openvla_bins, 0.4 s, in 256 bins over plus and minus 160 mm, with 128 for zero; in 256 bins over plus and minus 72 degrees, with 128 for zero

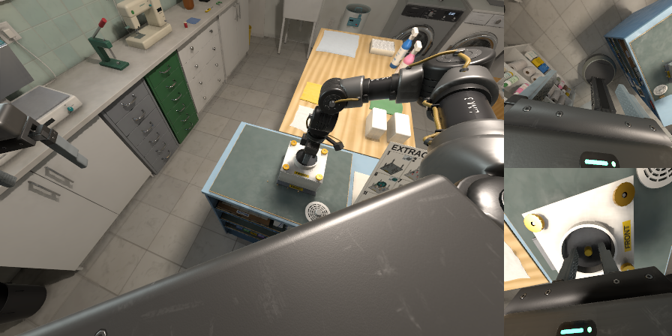R 228 -45 753, 0 53 85, -39 78 -49, 37. L -386 4 335, 0 53 85, 94 -29 18, 110. Base. Head -20 58. Camera 739, 0 -53 -85

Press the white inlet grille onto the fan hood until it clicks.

129 123 111 128 127 126 87 128 128 128 128 128 128 255 128 128 128 128 128
